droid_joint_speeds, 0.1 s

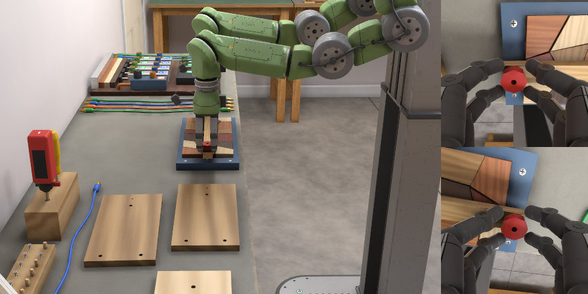R joints -3 -29 76 53 137 124 -142, 454 -178 70, 0 0 -100, 21 -98 0, 23, tips 19 -20 147, 18 20 147, -18 20 146, -18 -20 146. L joints -10 -30 83 45 41 -120 140, 452 129 70, 0 0 -100, -3 -100 0, 23, tips 19 20 146, 18 -20 146, -18 -20 147, -18 19 146. Torso joints 804. Base. Camera 424 1557 679, 0 -92 -40, -100 0 0

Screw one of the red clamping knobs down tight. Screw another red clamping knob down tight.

[0.00, 0.01, 0.00, -0.01, 0.00, 0.00, 0.00, 0.86, 0.000, 0.025, 0.000, 0.000, -0.024, 0.000, 0.000, -0.026, 0.000, 0.000, 0.024, 0.000, 0.00, 0.01, 0.00, -0.01, 0.00, 0.00, 0.00, 0.85, 0.000, -0.020, 0.000, 0.000, 0.019, 0.000, 0.000, 0.025, 0.000, 0.000, -0.019, 0.000, 0.000, 0.000, 0.000, 0.00]
